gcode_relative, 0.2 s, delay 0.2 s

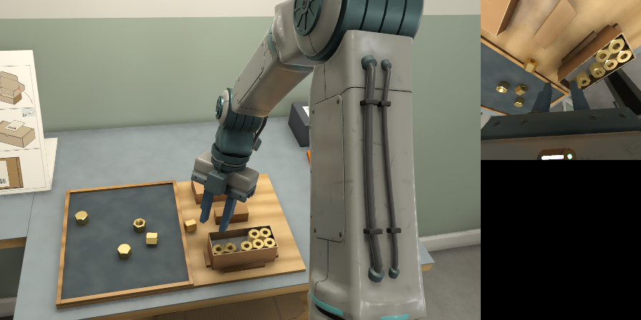R 495 27 886, -23 21 -95, -67 -74 0, 31. Base. Camera -36 171 1509, 72 -25 -65, -25 -96 9

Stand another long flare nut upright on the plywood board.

G91 G1 X3.6 Y13.3 Z-1.2 A2.3 B2.0 C-7.0 S31.2
